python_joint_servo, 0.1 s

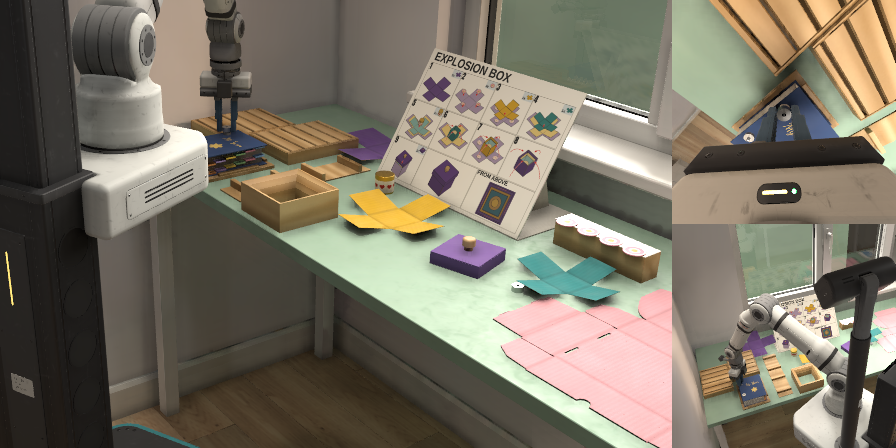R joints -16 53 97 1 30 166, 599 157 44, 0 1 -100, 48 -87 -1, 20. Torso joints 575. Base. Camera -1118 -1030 713, 81 43 -40, 47 -88 3
arm.servo_j([-0.281, 0.919, 1.696, 0.013, 0.521, 2.905])
arm.gripper.move(0.020)
torso.move(0.575)
base.move(0.000, 0.000, 0.000)

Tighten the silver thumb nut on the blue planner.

arm.servo_j([-0.281, 0.919, 1.695, 0.013, 0.521, 2.928])
arm.gripper.move(0.000)
